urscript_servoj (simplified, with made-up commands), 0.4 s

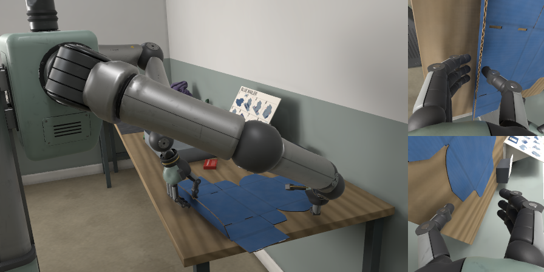R joints 62 40 -92 58 -12 28 61, 737 -187 897, 49 71 -50, 29 41 86, 85, tips 0 -52 145, 23 51 146, 0 51 147, -23 51 146. L joints 91 12 -126 117 -61 -35 10, 428 59 870, 34 -1 -94, 94 -4 34, 21, tips 0 20 145, 23 -18 147, 0 -18 146, -23 -18 146. Torso joints 820. Base. Camera -84 -971 1425, 47 83 -29, 86 -50 -5
right: servoj([1.0857, 0.6959, -1.5998, 1.0151, -0.2139, 0.4903, 1.0664])
right: rq_move(83)
right: set_thumb([0.000, -0.052, 0.145])
right: set_index([0.023, 0.051, 0.146])
right: set_middle([0.000, 0.051, 0.147])
right: set_ring([-0.023, 0.051, 0.146])
left: servoj([1.5861, 0.2036, -2.2020, 2.0479, -1.0625, -0.6090, 0.1781])
left: rq_move(213)
left: set_thumb([0.000, 0.020, 0.145])
left: set_index([0.023, -0.018, 0.147])
left: set_middle([0.000, -0.018, 0.146])
left: set_ring([-0.023, -0.018, 0.146])
set_torso([0.820])
set_base([0.000, 0.000, 0.0000])

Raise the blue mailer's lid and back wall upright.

right: rq_move(82)
right: set_thumb([0.000, -0.053, 0.144])
right: set_middle([0.000, 0.051, 0.146])
left: rq_move(240)
left: set_thumb([0.000, 0.013, 0.145])
left: set_index([0.023, -0.011, 0.147])
left: set_middle([0.000, -0.011, 0.146])
left: set_ring([-0.023, -0.011, 0.146])
